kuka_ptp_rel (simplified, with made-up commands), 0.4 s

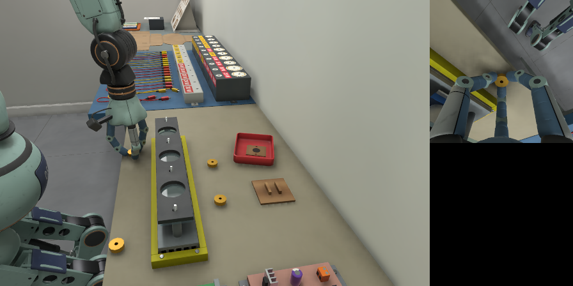R joints 21 14 142 15 15 -126, 252 -112 14, 1 -1 -100, -2 100 -1, 19, tips 0 -17 146, 16 9 146, -15 9 146. Torso joints 197. Base. Camera 142 -744 414, 41 75 -52, 88 -47 1

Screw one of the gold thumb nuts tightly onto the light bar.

PTP_REL {A1 0.33, A2 -4.23, A3 -0.14, A4 -3.14, A5 4.27, A6 2.97}
GRIP(4.1)
